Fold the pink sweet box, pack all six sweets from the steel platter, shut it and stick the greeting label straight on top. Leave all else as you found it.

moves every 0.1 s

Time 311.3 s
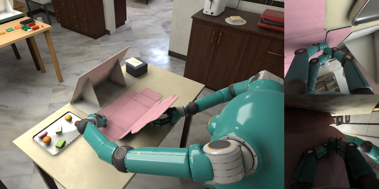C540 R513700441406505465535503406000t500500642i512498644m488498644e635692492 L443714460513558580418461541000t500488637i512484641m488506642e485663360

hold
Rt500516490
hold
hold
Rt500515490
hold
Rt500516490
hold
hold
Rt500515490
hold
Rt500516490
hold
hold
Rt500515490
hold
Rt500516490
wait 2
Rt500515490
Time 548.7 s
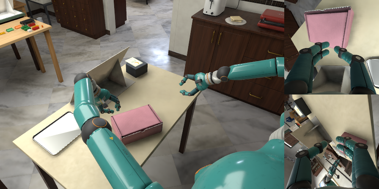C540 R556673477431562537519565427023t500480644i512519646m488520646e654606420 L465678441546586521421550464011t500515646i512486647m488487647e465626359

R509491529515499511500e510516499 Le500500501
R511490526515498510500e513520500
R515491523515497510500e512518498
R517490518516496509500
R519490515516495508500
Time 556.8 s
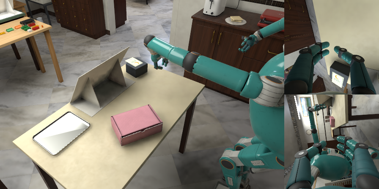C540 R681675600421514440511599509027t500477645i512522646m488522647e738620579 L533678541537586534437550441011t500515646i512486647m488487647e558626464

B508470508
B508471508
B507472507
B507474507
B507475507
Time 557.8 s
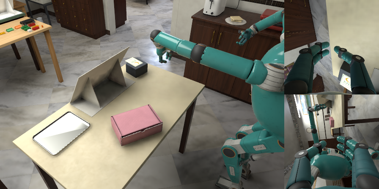C540 R685675626424514436511599509027t500477645i512522646m488522647e744620608 L541678560535586536440550438011t500515646i512486647m488487647e570626483

B505484505
B504486504
B503487503
B503488503
B503490503
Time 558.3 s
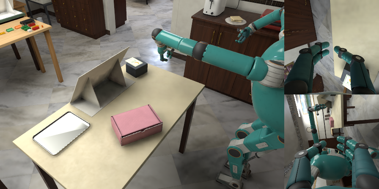C540 R686675634425514435510599509027t500477645i512522646m488522647e745620616 L542678565534586537441550437011t500515646i512486647m488487647e573626489

B502492502
B501494502
B501496501
B501497501
hold
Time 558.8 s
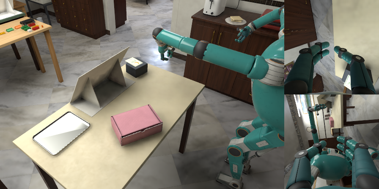C540 R687675636426514435510599509027t500477645i512522646m488522647e745620619 L543678567534586537441550437011t500515646i512486647m488487647e575626491

B500499501
B500497504
B500495507
B500493511
B500490514
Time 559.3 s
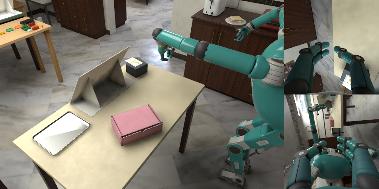C540 R685675638427514433510599510027t500477645i512522646m488522647e744620622 L543678565533586538443550435011t500515646i512486647m488487647e576626490

B500488517
B500486519
B500484522
B501482526
B501480529
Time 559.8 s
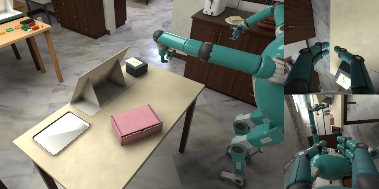C540 R677675643433514427509599510027t500477645i512522646m488522647e737620632 L542678559530586540448550431011t500515646i512486647m488487647e581626487

B501478531
B501476533
B501475536
B500473539
B501471541
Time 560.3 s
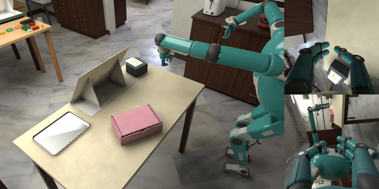C540 R664675651443514419508599512027t500477645i512522646m488522647e725620648 L540678550524586544458550425011t500515646i512486647m488487647e589626483

B501470543
B501469545
B501467547
B502466548
B502465550
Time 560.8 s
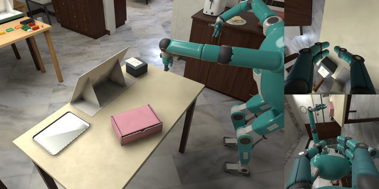C540 R645675657458514410506599513027t500477645i512522646m488522647e706620665 L541678536516586548471550418011t500515646i512486647m488487647e600626480

B502464551
B502463553
B502462554
B502461555
B502461556
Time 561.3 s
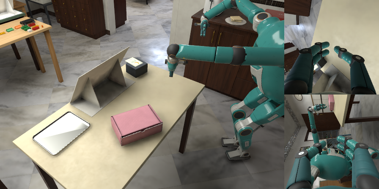C540 R622675661477514404503599514027t500477645i512522646m488522647e680620681 L545678522506586550489550414011t500515646i512486647m488487647e614626478

B502461556
B502461556
B502460557
B502460557
B502460557
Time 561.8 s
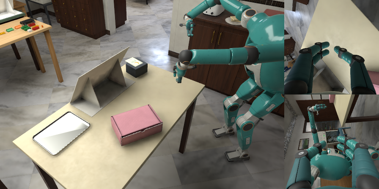C540 R599675660496514401500599514027t500477645i512522646m488522647e649620692 L551678509496586550506550414011t500515646i512486647m488487647e629626480

B502460557
B502461556
B502461555
B502462554
B502463554
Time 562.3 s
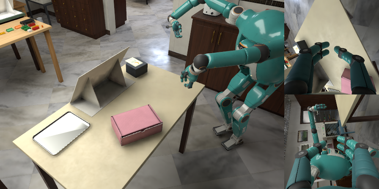C540 R573675654520514403497599514027t500477645i512522646m488522647e617620696 L562678495485586548526550417011t500515646i512486647m488487647e643626484

B502464552
B501464551
B501465549
B502466548
B502468546
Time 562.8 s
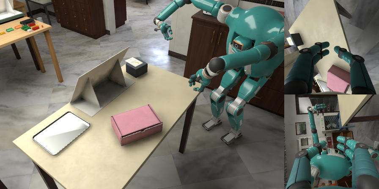C540 R553675644538514409494599513027t500477645i512522646m488522647e588620694 L573678486476586544541550424011t500515646i512486647m488487647e655626491

B501469544
B501471542
B501472540
B501474538
B501475535
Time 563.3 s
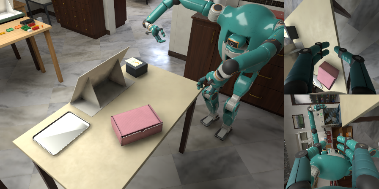C540 R539675633552514416493599512027t500477645i512522646m488522647e566620687 L583678480469586540553550431011t500515646i512486647m488487647e664626498

B501477533
B500479530
B500481527
B500483524
B500485521
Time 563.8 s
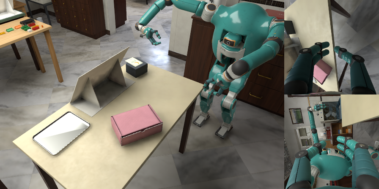C540 R530675624561514422491599511027t500477645i512522646m488522647e550620681 L591678477465586536559550437011t500515646i512486647m488487647e669626504

B500487518
B501489516
B500492513
B500494509
B500496506
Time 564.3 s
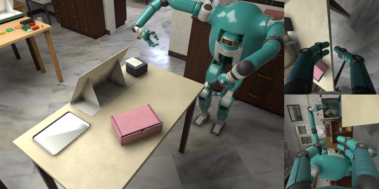C540 R526675619565514426491599510027t500477645i512522646m488522647e543621677 L595679475463586534563550441011t500515646i512486647m488487647e671626507

hold
B502497501
B505493500
B509487501
B514481501
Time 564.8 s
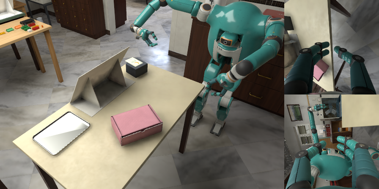C540 R522675618566514426490599510027t500477645i512522646m488522647e539620677 L593678475463586534564550442011t500515646i512486647m488487647e668626507

B518475502
B522471502
B524468502
B525467502
B525466503
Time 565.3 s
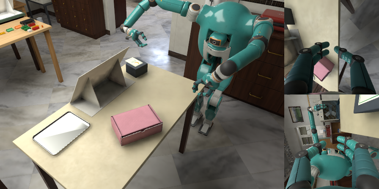C540 R502675617566514426491599510027t500477645i512522646m488522647e518620676 L573679474463586534564550442011t500515646i512486647m488487647e649626507

B525466503
B524468502
B523470502
B520474502
B516479501
